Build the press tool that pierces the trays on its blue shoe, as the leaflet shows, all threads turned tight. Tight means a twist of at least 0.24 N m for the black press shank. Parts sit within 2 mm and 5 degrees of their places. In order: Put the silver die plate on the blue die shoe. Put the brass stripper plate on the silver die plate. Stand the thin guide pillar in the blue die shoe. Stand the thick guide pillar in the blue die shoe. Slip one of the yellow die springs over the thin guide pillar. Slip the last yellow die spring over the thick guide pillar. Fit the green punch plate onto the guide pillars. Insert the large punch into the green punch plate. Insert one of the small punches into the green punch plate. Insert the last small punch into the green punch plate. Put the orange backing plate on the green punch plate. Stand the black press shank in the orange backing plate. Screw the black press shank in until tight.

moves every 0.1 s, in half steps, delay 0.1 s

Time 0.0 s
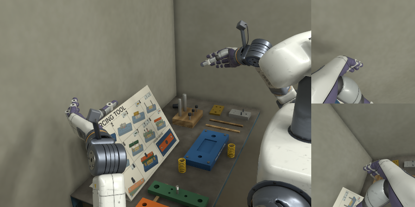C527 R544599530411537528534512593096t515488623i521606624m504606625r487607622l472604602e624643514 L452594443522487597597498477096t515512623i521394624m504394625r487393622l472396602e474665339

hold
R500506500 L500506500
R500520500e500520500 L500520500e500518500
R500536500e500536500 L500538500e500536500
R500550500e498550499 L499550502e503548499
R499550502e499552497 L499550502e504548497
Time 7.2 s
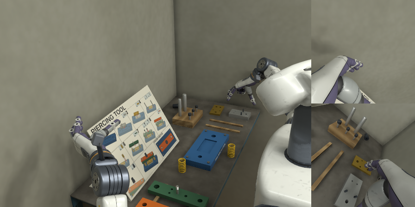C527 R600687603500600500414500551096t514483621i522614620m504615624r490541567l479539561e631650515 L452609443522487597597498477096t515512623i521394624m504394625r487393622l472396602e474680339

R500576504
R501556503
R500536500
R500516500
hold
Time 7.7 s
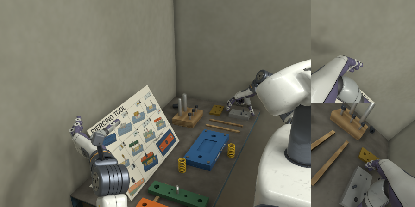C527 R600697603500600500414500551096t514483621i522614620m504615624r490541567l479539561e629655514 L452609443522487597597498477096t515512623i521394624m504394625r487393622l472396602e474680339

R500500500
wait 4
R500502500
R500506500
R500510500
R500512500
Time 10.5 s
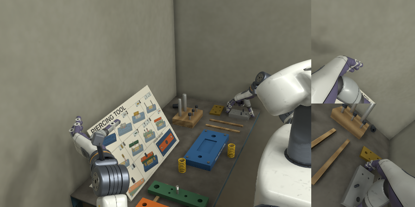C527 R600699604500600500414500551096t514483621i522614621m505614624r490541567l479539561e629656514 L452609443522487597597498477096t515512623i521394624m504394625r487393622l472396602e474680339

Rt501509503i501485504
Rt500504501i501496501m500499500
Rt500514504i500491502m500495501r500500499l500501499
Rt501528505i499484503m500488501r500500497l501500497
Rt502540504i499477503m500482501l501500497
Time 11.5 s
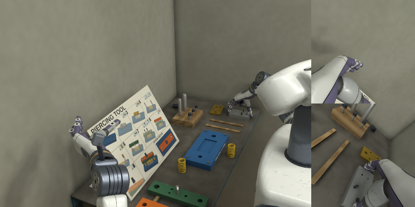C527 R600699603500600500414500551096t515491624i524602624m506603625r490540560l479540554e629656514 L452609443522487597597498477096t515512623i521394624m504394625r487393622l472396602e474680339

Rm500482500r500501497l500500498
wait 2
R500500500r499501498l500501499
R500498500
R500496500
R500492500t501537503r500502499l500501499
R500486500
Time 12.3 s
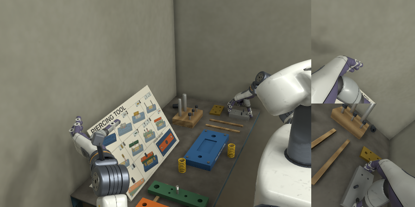C527 R600698603500600500414501551096t515491624i523602624m506602625r490542556l478541551e629656514 L452609443522487597597498477096t515512623i521394624m504394625r487393622l472396602e474680339

R500480500
R498468499
R495458493502504501500
R479456475502514501500e528522479
R466460454500526500500e535550460
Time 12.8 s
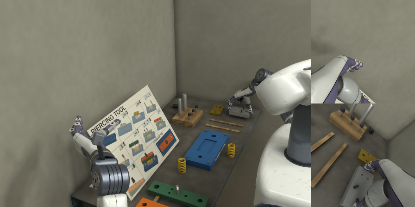C527 R598693602500600500416500554096t515491624i523602624m506602625r490543556l478542551e632657512 L452609443522487597597498477096t515512623i521394624m504394625r487393622l472396602e474680339

R460470440500534500500e535562453
R456478435500538500500e529556455
R454486434500540500500e523550458
R450486434501540503500e516544463
R451488435501538503500
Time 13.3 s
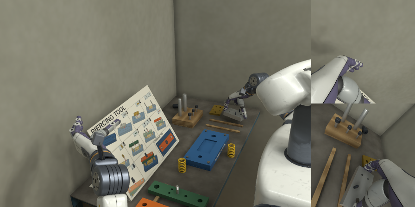C527 R587689586500600500438500579096t515491624i523602624m506602625r490543556l478542551e639671501 L452610443522487597597498477096t515512623i521394624m504394625r487393622l472396602e474680339

R450486434499538502500
R452488433498538499500
R451488435500538500500
R451490435500538500500
R452490433499538502500
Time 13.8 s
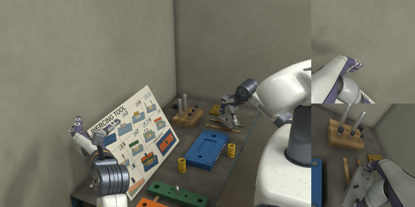C527 R575688570500600500468500595096t515491624i523602624m506602625r490543556l478542551e638677497 L452609443522487597597498477096t515512623i521394624m504394625r487393622l472396602e474680339

R454490434499538502500
R453488436500540500500
R453488436500540500500
R451488435500538500500
R453490436497538501500e454492530
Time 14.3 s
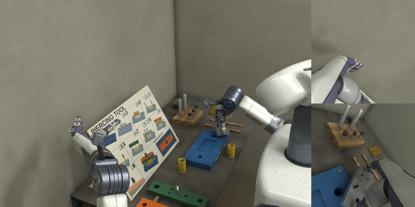C527 R561687551500600501506499600096t515491624i523602624m506602625r490543556l478542551e630678500 L452609443522487597597498478096t515512623i521394624m504394625r487393622l472396602e474680339

R451490435497536501500e465462543
R457490445500532500500e491418559
R468490455500526500500e501386564
R474492461497524501500e495382559
R478492465497520501500e484400546
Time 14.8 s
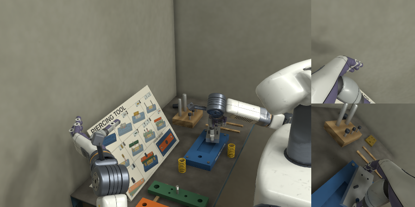C527 R552686539500600501531499595096t515491624i523602624m506602626r490543556l478542551e626659514 L452609443522487597597498478096t515512623i521394624m504394625r487393622l472396602e474680339

R481494472497518501500e479420534
R482494474497516501500e477434526
R484494475499516502500e473448520
R484494475500516500500e472450519
R486502479500514500500e472462514
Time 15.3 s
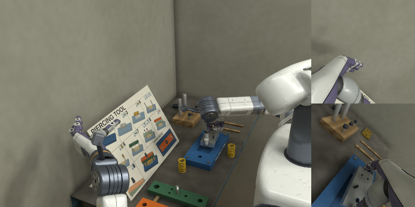C527 R548687533500600500543500590096t515491624i523602624m506602625r490543556l478542551e619643520 L452609443522487597597498477096t515512623i521394624m504394625r487393622l472396602e474680339

R486508483500510500500e476476510
R491506488500506500500e484494505
Re492498502
R501494498
hold
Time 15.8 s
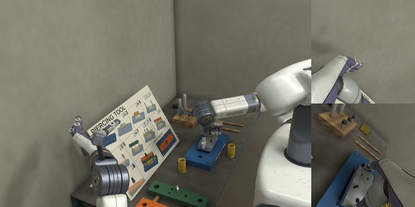C527 R547689531500600500548500588096t515491624i523602624m506602625r490543556l478542551e616640522 L452609443522487597597498477096t515512623i521394624m504394625r487393622l472396602e474680339

hold
hold
hold
R499492497
hold
R499492497
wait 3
R496496500500502500500
R495498502e490496501
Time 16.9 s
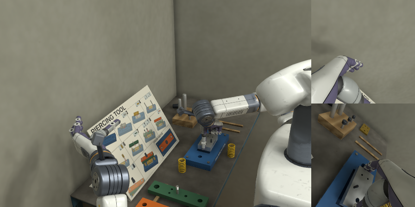C527 R546689531500600500548500588096t515491624i523602624m506602625r490543556l478542551e615641522 L452609443522487597597498477096t515512623i521394624m504394625r487393622l472396602e474680339

R495502502500502500500e496494503
R498502499
R501504498
R501502498
R501504498
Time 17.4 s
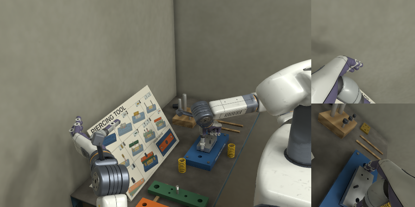C527 R545691531500600500549500587096t515491624i523602624m506602625r490543556l478542551e614640522 L452610443522487597597498477096t515512623i521394624m504394625r487393622l472396602e474680339

R501504498
R501504498
R501502498t500536503
R499502497
R499502497
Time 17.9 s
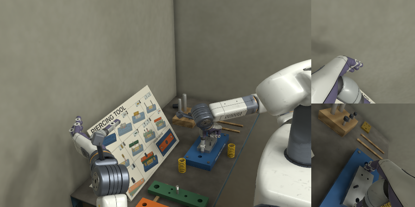C527 R546693531500600500549499587096t515491624i523602624m506602625r490543556l478542551e614641522 L452609443522487597597498477096t515512623i521394624m504394625r487393622l472396602e474680339

hold
R500494500
hold
hold
hold
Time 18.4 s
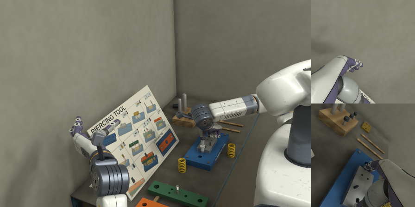C527 R545693531500600500549500587096t515491624i523602625m506602625r490543556l478542551e614641522 L452609443522487597597498477096t515512623i521394624m504394625r487393622l472396602e474680339

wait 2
R501498498t500525504i499484503m500488501
Rt500507502i500495501m500496500
R501496498t500499500i500501500m500501500
Rt500498499i500504500m500504500
R498494499m500503500
R498494499i500502500
R500490500t500499500i500502499r500499502l500499501
R500482500i500501500r500496504l501497503
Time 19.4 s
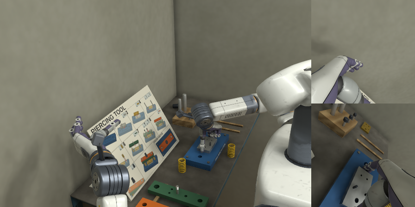C527 R545691531500600500549500587096t515488623i524607624m506606625r490543556l478542551e614641522 L452609443522487597597498477096t515512623i521394624m504394625r487393622l472396602e474680339

R500476500r500499505l500499504
R501478498i500501500r500499503l500499503e501480503
R502486501r500500506l500501504e499480502
R502494501l501499504e500494500
Rr500499504l501499504e498502499
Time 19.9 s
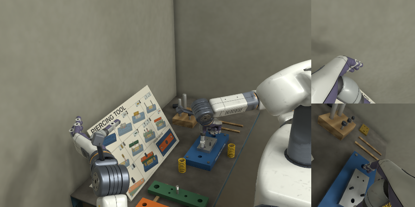C527 R546687531500600500549500587096t515488623i524605624m506606625r490540564l478540557e615638522 L452609443522487597597498477096t515512623i521394624m504394625r487393622l472396602e474680339

Ri500501500r500500502
hold
Rt500496499i498508497m498507499
hold
Rm498506499
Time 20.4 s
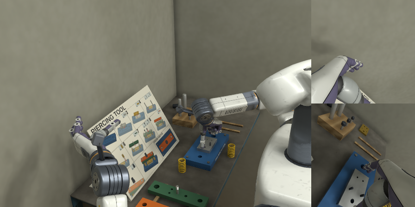C527 R546687531500600500549500587096t515486622i523610623m505609625r490540566l479539559e615638522 L452609443522487597597498477096t515512623i521394624m504394625r487393622l472396602e474680339

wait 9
R499500502
hold
hold
R498500499
hold
hold
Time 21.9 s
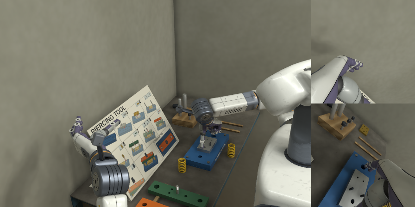C527 R545687531500600500549500587096t515484622i522613621m504613624r490540566l479539559e614638522 L452609443522487597597498477096t515512623i521394624m504394625r487393622l472396602e474680339

R508496511
R518492526
R533484552500498500500
R544476570
R552474585500496500500
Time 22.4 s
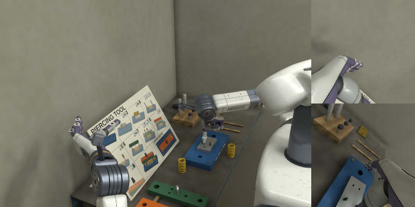C527 R552683542500600500548500588096t515484622i522613621m504613624r490540566l479539559e622635521 L452609443522487597597498477096t515512623i521394624m504394625r487393622l472396602e474680339

R550476591
R548482599500496500500
R543486601
R540494602502496501500
R537498604
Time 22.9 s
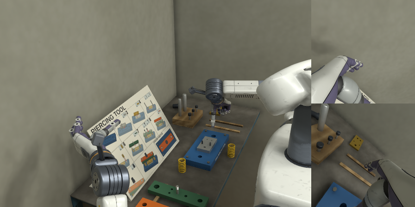C527 R563680565500600499545500589096t515484622i522613621m504613624r490540566l479539559e631631517 L452609443522487597597498477096t515512623i521394624m504394625r487393622l472396602e474680339

R531504606502498501500
R526510607
R522514606500498500500
R521516607
R521514607503498499500
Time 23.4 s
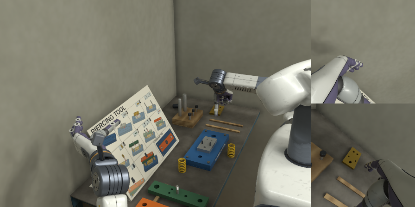C527 R571682595500600499544501590096t515484622i522613621m504613624r490540566l479539559e626633519 L452609443522487597597498478096t515512623i521394624m504394625r487393622l472396602e474680339

R522514606e446514516
R520514605502498501500e434510516
R516512595502498501500
R512510570
R507506545
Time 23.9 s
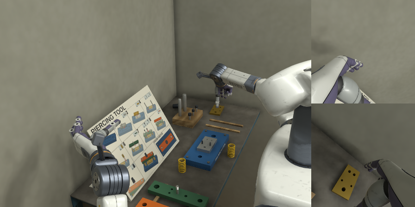C527 R576685618500600499542501591096t515484622i522613621m504613624r490540566l479539559e609636523 L452609443522487597597498478096t515512623i521394624m504394625r487393622l472396602e474680339

R502502522
hold
hold
hold
hold
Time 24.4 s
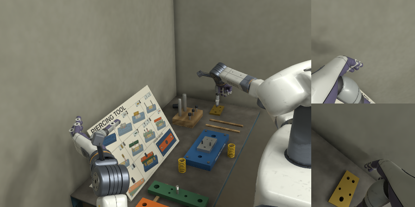C527 R576685620500600500542500591096t515484622i522613621m504613624r490540566l479539559e606636524 L452609443522487597597498477096t515512623i521394624m504394625r487393622l472396602e474680339

R500516500
R500532500
R497554501500498500500
R497566501
R498558499
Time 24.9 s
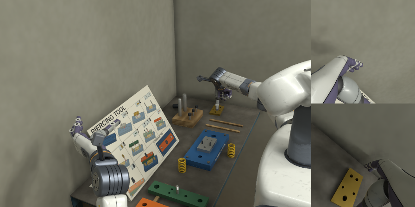C527 R576697620500600500541500591096t515484622i522613621m504613624r490540566l479539559e605640523 L452609443522487597597498477096t515512623i521394624m504394625r487393622l472396602e474680339

R500540500
R500518500
hold
hold
hold
Rt500508503i502484504m502488501
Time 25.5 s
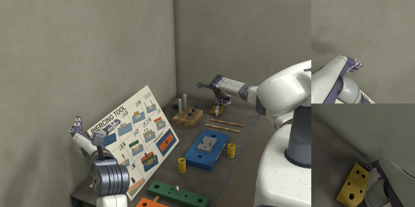C527 R576700620500600500541500591096t515484622i522613621m504613624r490540566l479539559e604642523 L452609443522487597597498477096t515512623i521394624m504394625r487393622l472396602e474680339

hold
Rt500508502i502487503m502490501
Rt500502501i501498501m501494501
Rm500494501
hold
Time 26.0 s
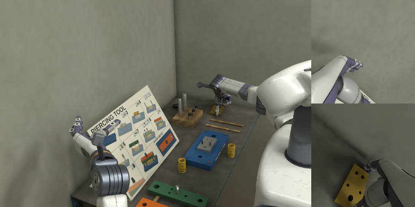C527 R576700620500600500542500591096t515489623i524602625m506603625r490540566l479539559e604642523 L452609443522487597597498477096t515512623i521394624m504394625r487393622l472396602e474680339

Rt500503501i499497501m500499500
Rt500511503i499493502m500496501r500500499l500500499
Rt500520504i499489502m500491501r500500497l501500497
Rt500526504i499486502m500488501
Rr500500497l501501497
Rm500488500r500500497l501500497
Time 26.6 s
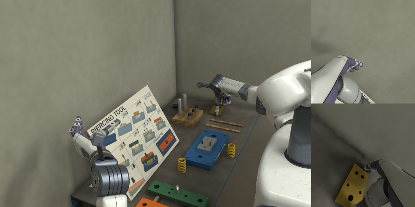C527 R576700620500600500541500591095t514491624i524601625m506602625r490540563l479539556e604642523 L452609443522487597597498477096t515512623i521394624m504394625r487393622l472396602e474680339

Ri500486502l500500498
Rr500500497l500500498
hold
R503504499500502500500r500501497l500501498
R510504494500506500500
R522502489500512500500
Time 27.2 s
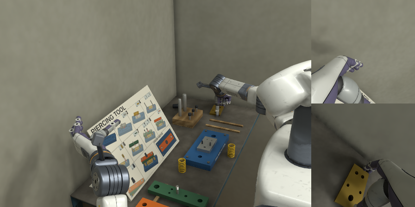C527 R576700619500600500543500590095t515491624i525601625m507602625r490541558l479540553e605642523 L452609443522487597597498477096t515512623i521394624m504394625r487393622l472396602e474680339

R534502484500518500500t501524504r499501498l500501499
R543502480500522500500
R545502477500522500500
R546502478500522500500t497525504r500501499l500501499
R545502479501524498500
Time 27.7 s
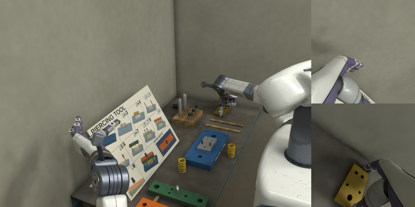C527 R584700615499600500556500583095t517490624i524601625m506601625r490542556l478541551e613640522 L452609443522487597597498477096t515512623i521394624m504394625r487393622l472396602e474680339

R543502480499524497500
R536502481498520499500
R531502485500514500500
R519502490501508498500
hold
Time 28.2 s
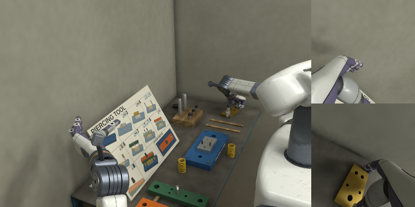C527 R593700610500600500570500571095t515490624i524600625m506601625r490542556l478542551e619639521 L452609443522487597597498477096t515512623i521394624m504394625r487393622l472396602e474680339

hold
hold
R499500502t500518504i499491502m500492501
Rt500506502i500497501m500497501
R500498500t501499500i500501500m500501500
R500498500t501497499i500503500m500503500
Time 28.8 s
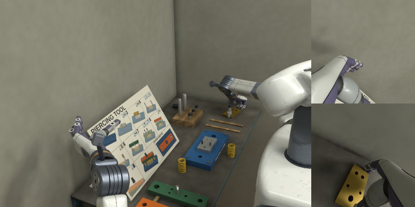C527 R594700610500600500570500571096t514490623i524601625m506601625r490542556l478542551e619639521 L452609443522487597597498477096t515512623i521394624m504394625r487393622l472396602e474680339

R500496500i500502500m500504499
R500494500i500503500m500504500
R500484500i500504499m500503500r500499501l500499501
R500470500i500503499r500497503
R499448502499496502500i499501499r500498506l501498505
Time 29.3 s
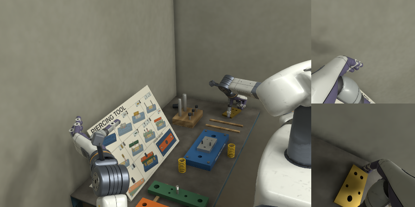C527 R594696610501600500570499571096t514487622i524607624m506607625r490541557l478541551e620638521 L452609443522487597597498477096t515512623i521394624m504394625r487393622l472396602e474680339

R499438502499488502500t501501500i499499500l501499504
R499454502500478500500l501499506
R498480499500468500500r500500502
R499498502500464500500r500500502l500499503
R498500504500462500500r500500502l500500502
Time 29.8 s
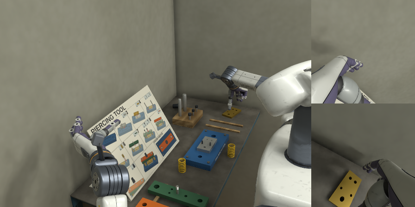C527 R593687610500600500553500585096t515488622i524606624m506607625r490540563l479539558e626634519 L452609443522487597597498477096t515512623i521394624m504394625r487393622l472396602e474680339

R498498504502462501500r500500502
R497498501502462501500r500500502
R499498502500462500500
R499498502500462500500
R498498504500462500500
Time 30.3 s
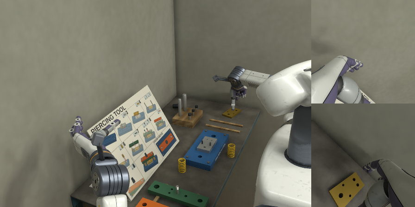C527 R593687611500600500522500597096t515488622i524606624m506607625r490540566l478539560e633631517 L452609443522487597597498477096t515512623i521394624m504394625r487393622l472396602e474680339

R499496502500462500500
R497498501500462500500
R499498502499462502500
R496498503499462502500
R498498504500462500500
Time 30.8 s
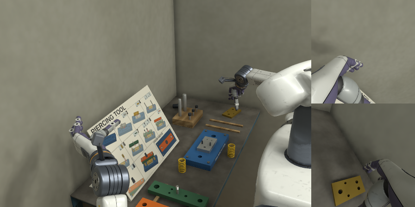C527 R592686611500600500488500599096t515488622i524606624m506607625r490540566l478539560e636630515 L452609443522487597597498477096t515512623i521394624m504394625r487393622l472396602e474680339

R497498501500462500500
R499498502500462500500
R498496504502462501500
R498498504500462500500
R497498501500462500500
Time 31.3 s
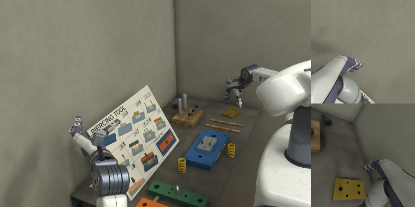C527 R592686612500600500459500591096t515488622i524606624m506607625r490540566l478539560e635630516 L452609443522487597597498477096t515512623i521394624m504394625r487393622l472396602e474680339

R497498501500462500500
R497498501500462500500
R498498504500466500500
R497500501500474500500
R500500500500482500500
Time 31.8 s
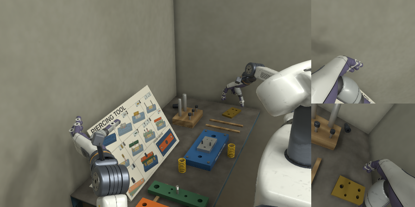C527 R591685612500600500432500573096t515488622i524606624m506607625r490540566l478539560e630633518 L452609443522487597597498477096t515512623i521394624m504394625r487393622l472396602e474680339

hold
hold
hold
hold
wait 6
R499514502t500504501i500497501m500497500
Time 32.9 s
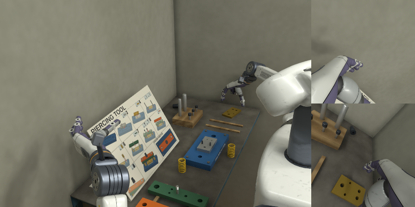C527 R591685612500600500429500570096t515488622i524606624m506607625r490540566l478539560e629633518 L452609443522487597597498477096t515512623i521394624m504394625r487393622l472396602e474680339

R499532502500498500500t500512502i500484501m500488500
R500556500i500484501m500488500e490508506
R500568500501496498500t500509501m500488500
R502558501501498498500t499506500m500495500
R500540500t499502500m500499500
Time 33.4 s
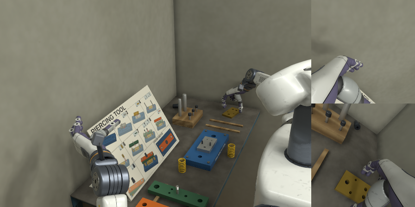C527 R591699612501600500427500569074t515502624i523589625m506592625r490540566l478539560e626636519 L452609443522487597597498477096t515512623i521394624m504394625r487393622l472396602e474680339

R500518500t500506500i500497500m500498500l500500499
Rt500501500i500499500m500499500l501500500
Rt500506500i500498500m500497500l500500499
Rt500499500i500502500l500500501
Rm500497501
Rt500505500i500494500m500495500
